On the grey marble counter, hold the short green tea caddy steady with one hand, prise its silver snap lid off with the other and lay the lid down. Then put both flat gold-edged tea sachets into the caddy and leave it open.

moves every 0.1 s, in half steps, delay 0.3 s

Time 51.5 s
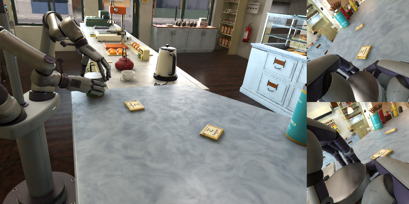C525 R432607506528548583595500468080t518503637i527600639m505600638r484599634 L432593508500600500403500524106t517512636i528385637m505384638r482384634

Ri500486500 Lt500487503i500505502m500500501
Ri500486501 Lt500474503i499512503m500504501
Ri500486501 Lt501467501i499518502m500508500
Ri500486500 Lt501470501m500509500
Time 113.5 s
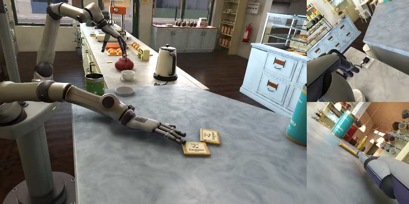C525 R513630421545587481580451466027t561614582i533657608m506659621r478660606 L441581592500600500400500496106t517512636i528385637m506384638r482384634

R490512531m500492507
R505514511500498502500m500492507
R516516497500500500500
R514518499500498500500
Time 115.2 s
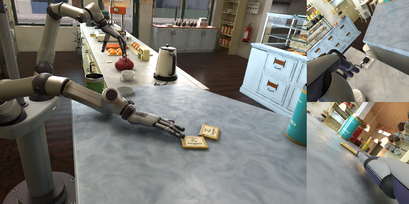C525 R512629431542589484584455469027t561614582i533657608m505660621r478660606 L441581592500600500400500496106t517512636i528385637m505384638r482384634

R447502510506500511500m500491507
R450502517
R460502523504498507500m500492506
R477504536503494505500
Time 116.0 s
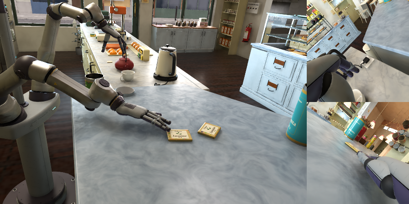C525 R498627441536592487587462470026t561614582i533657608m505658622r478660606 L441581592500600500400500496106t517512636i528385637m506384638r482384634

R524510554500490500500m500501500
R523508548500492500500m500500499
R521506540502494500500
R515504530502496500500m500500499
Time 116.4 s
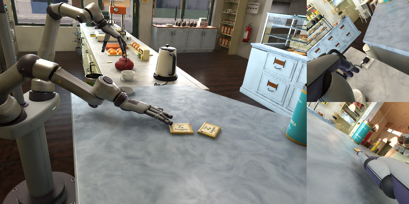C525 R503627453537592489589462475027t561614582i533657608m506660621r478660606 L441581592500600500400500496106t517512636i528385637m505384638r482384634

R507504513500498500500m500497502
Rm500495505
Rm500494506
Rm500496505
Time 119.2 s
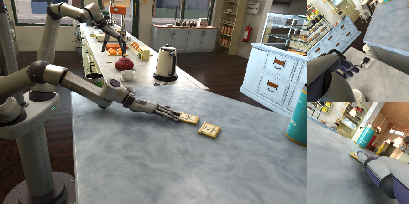C525 R511629459541591498588460475027t561614582i533657608m505660621r478660606 L441581592500600500400500496106t517512636i528385637m506384638r482384634

R504484507488498492500
R501496524489496498500
R498500529493496504500
R499502516
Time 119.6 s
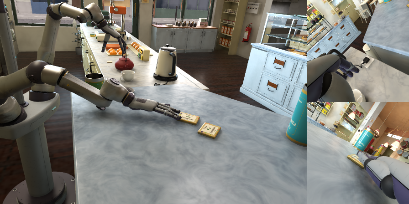C525 R511627458545589493586455477027t561614582i533657608m506660621r478660606 L441581592500600500400500496106t517512636i528385637m506384638r482384634

hold
hold
hold
R492502493501494504500
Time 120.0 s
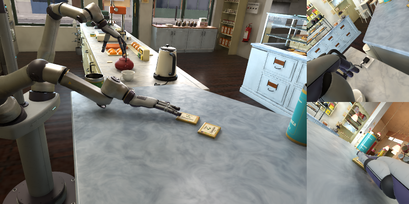C525 R511627462544589490587455481027t561614582i533657608m505660621r478660606 L441581592500600500400500496106t517512636i528385637m505384638r482384634

R485506489501488506500
R488510490502492508500
R494516499502498510500
R502516510m500499500
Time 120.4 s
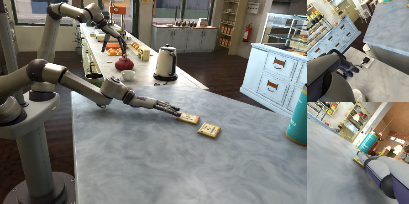C525 R510627462542590492589457483027t561614582i533657608m506660621r478660606 L441581592500600500400500496106t517512636i528385637m505384638r482384634

R509512514m500499501
R519510522m500497503
R527512531500500500500m500493506
R529512531499500496500m500492507
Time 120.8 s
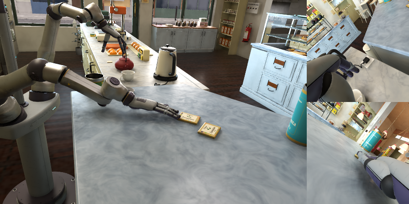C525 R509629462539592494591461485029t561614582i533657608m506664617r478660606 L441581592500600500400500496106t517512636i528385637m506384638r482384634

R530512526m500490509
R530514516500502498500m500489509
R526514509500502498500m500489509
R521516495498504498500m500489509
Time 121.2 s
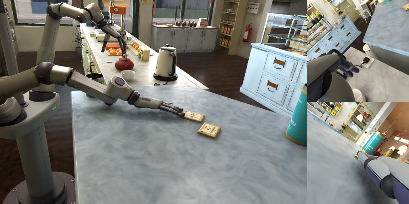C525 R516630467542591493589458485028t561614582i533657608m505663618r478660606 L441581592500600500400500496106t517512636i528385637m506384638r482384634

R519516494498504498500m500489509
R513516493m500489509
R507516494500502502500
Rm500491507
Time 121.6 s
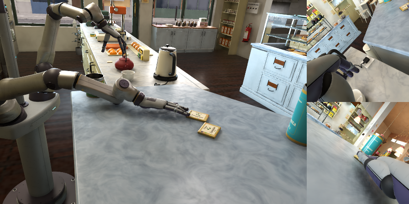C525 R522630468545589491587454484027t561614582i533657608m506660621r478660606 L441581592500600500400500496106t517512636i528385637m506384638r482384634

Rm500492506
Rm500493505
Rm500495504
Rm500495504
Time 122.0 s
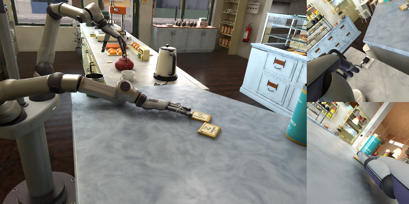C525 R525630466547588491586452484026t561614582i533657608m506659622r478660606 L441581592500600500400500496106t517512636i528385637m506384638r482384634

R497514495503504503500m500495504
R500514490503506503500
R498514492m500494505
R495512495m500492507
R488510490501502506500m500490508
R480508484502504508500m500489509
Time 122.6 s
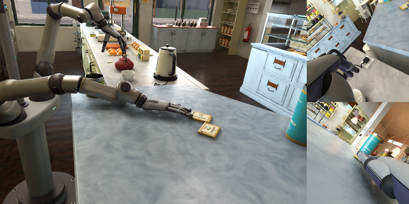C525 R525631465547588490586452482027t561614582i533657608m506661620r478660606 L441581592500600500400500496106t517512636i528385637m505384638r482384634

R481508486
R488512490m500489509
R500514492500502502500
R513516493500502500500
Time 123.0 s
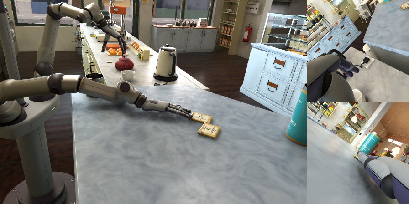C525 R524630464546588490586453481027t561614582i533657608m506661620r478660606 L441581592500600500400500496106t517512636i528385637m506384638r482384634

R510518498502502502500
R500516502m500492506
R487512488502502508500m500493505
R475510477502500510500m500494505
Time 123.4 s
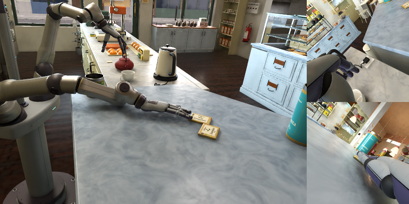C525 R525630461547587488585451481026t561614582i533657608m506659622r478660606 L441581592500600500400500496106t517512636i528385637m506384638r482384634

R470510476m500493505
R479510486504502507500
R493512495503502503500m500492506
R507512494500502502500m500491508
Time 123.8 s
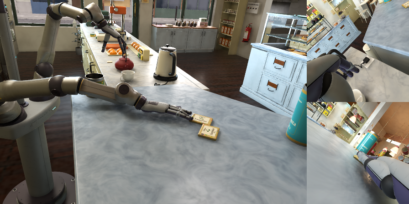C525 R524630459547588489586452481027t561614582i533657608m506660621r478660606 L441581592500600500400500496106t517512636i528385637m505384638r482384634

R511516495500502500500m500492507
R507516503
hold
R492512493501502506500m500492507
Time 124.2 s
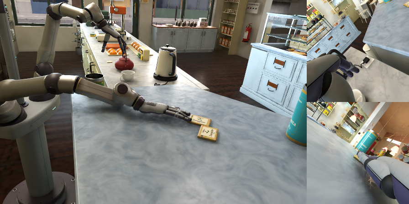C525 R523630457547588489586452480027t561614582i533657608m506660621r478660606 L441581592500600500400500496106t517512636i528385637m506384638r482384634

R486510485502502508500m500491507
R481510478502504508500
R479510478504504507500
R482512483
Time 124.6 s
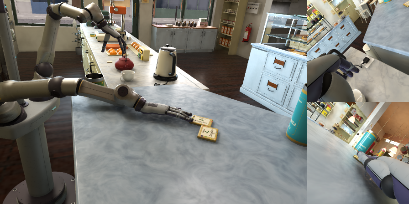C525 R524631457548587488585451480027t561614582i533657608m505660621r478660606 L441581592500600500400500496106t517512636i528385637m505384638r482384634

R488512490
Rm500490508
hold
R494514499m500489508
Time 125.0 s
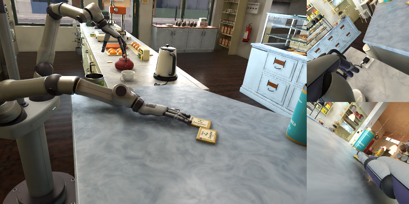C525 R521630453546588489586453479027t561614582i533657608m506660620r478660606 L441581592500600500400500496106t517512636i528385637m506384638r482384634

hold
hold
R504512491500506502500m500490508
R509516496500504502500m500491507
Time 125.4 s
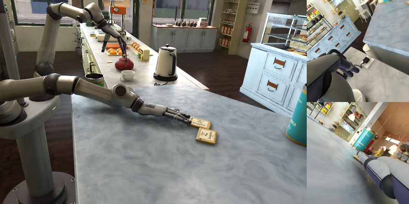C525 R521630452546588489586453479027t561614582i533657608m505660621r478660606 L441581592500600500400500496106t517512636i528385637m505384638r482384634

R505518503m500493506
R498516502503504505500m500494506
R493514495504510507500m500495505
R489512494502516508500
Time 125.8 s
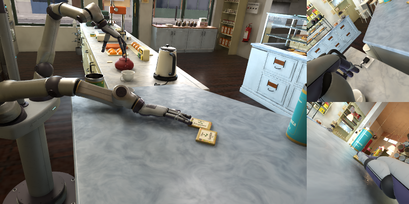C525 R523630451547587487584451478026t561614582i533657608m506659622r478660606 L441581592500600500400500496106t517512636i528385637m505384638r482384634

R486510491501520506500m500492506
R484512485501524504500m500493505
R475510481503524505500m500494505
R461504490506516509500m500492506
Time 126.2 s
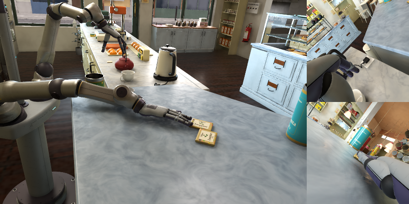C525 R523631451545588485583452473028t561614582i533657608m506662620r478660606 L441581592500600500400500496106t517512636i528385637m505384638r482384634

R453500498506510511500m500489509
R453500492506506511500
R460504486506504509500m500489509
R465508479506504507500
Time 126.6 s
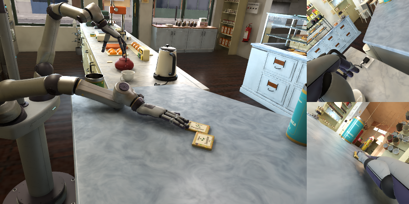C525 R518630448541589480580454461028t561614582i533657608m506663618r478660606 L441581592500600500400500496106t517512636i528385637m505384638r482384634

R469508478504506507500
R476508483m500489509
R483510487505504505500
R488512492
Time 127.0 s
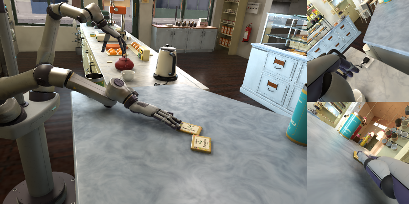C525 R510629446537591480580458458027t561614582i533657608m505661620r478660606 L441581592500600500400500496106t517512636i528385637m505384638r482384634

hold
hold
hold
R479508505504498507500
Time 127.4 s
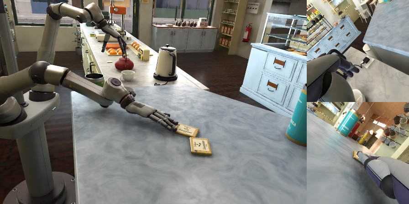C525 R507629443536591480580459456027t561614582i533657608m506660621r478660606 L441581592500600500400500496106t517512636i528385637m506384638r482384634

R460506507504492509500
R449504501506490509500
R449506491506490511500m500490507
R453508473506490509500m500491507
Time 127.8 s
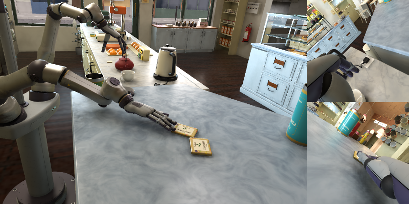C525 R503628444534592482582461458027t561614582i533657608m505660621r478660606 L441581592500600500400500496106t517512636i528385637m506384638r482384634

R460510458506488507500
R467512442503490505500
R473512440
R478512447503498503500m500491507
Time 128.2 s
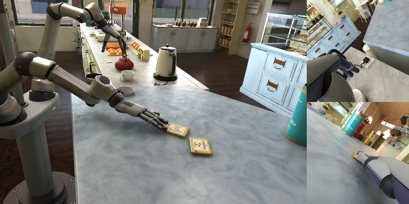C525 R495627440533593485586464464027t561614582i533657608m506660621r478660606 L441581592500600500400500496106t517512636i528385637m505384638r482384634

R486510462504500501500
R494500483501508496500m500490507
R500490502498512490500m500491507
R506488517498506490500m500495504
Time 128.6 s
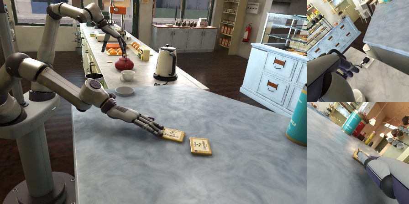C525 R491627429533593487588464468027t561614582i533657608m505659621r478660606 L441581592500600500400500496106t517512636i528385637m505384638r482384634

R512488526498500492500m500504498
R521494551499492496500m500508494
R530504571500488502500
R527512570501488506500
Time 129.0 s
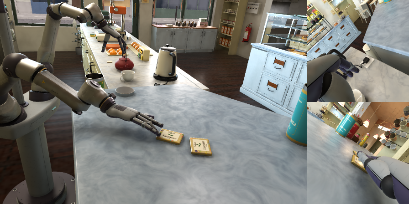C525 R492625430539591484584458464023t561614582i533657608m506651628r478660606 L441581592500600500400500496106t517512636i528385637m506384638r482384634

R520512555501492506500m500502498
R510516528504496507500m500501499
R501518504504500509500
R493512485502502508500
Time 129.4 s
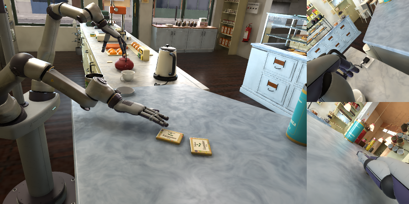C525 R498626445538592487587460471026t561614582i533657608m506659622r478660606 L441581592500600500400500496106t517512636i528385637m505384638r482384634

R489504478501504504500
R487500468
R486500466500506500500
R489500468500506500500
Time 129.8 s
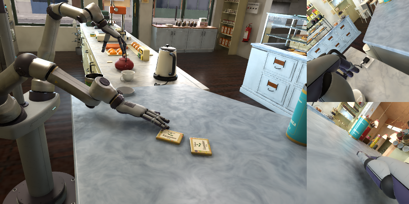C525 R497629443533594489589465470027t561614582i533657608m506659621r478660606 L441581592500600500400500496106t517512636i528385637m505384638r482384634

R492498471500504500500
R494500475500504500500
R496500480
R501498494498502498500
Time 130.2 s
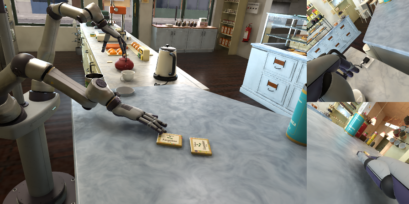C525 R494629437533594488588465467027t561614582i533657608m506659621r478660606 L441581592500600500400500496106t517512636i528385637m505384638r482384634

R503494503497502497500
R506486509496506493500
R507480505495512489500
R501488494498518492500
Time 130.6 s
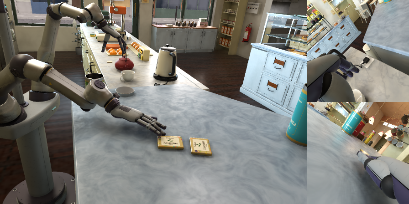C525 R494628434533593486587464465027t561614582i533657608m506659621r478660606 L441581592500600500400500496106t517512636i528385637m505384638r482384634

R494498481500520500500
R492502483500514502500
hold
hold
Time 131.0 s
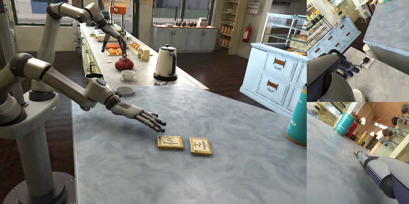C525 R494625433537591481580459457027t561614582i533657608m505659621r478660606 L441581592500600500400500496106t517512636i528385637m505384638r482384634

hold
R494504499501500504500
R487508497503502505500
R489512498506502509500
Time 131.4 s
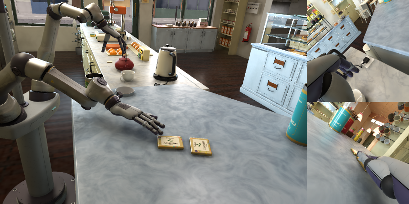C525 R494625432535591480579459454027t561614582i533657608m505659621r478660606 L441581592500600500400500496106t517512636i528385637m506384638r482384634

R496516499506500511500
R500514492
R501512477500500502500m500495505
R505512456500502498500m500490509
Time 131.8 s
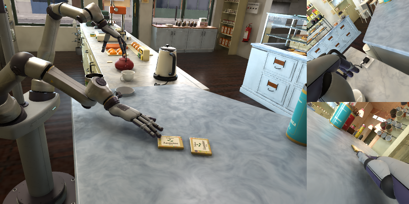C525 R492627431531594482580465452028t561614582i533657608m505662619r478660606 L441581592500600500400500496106t517512636i528385637m505384638r482384634

R507512437499502496500m500489509
R508514425497502497500m500489509
R510516424497502497500m500489509
R513518430499502496500m500489509
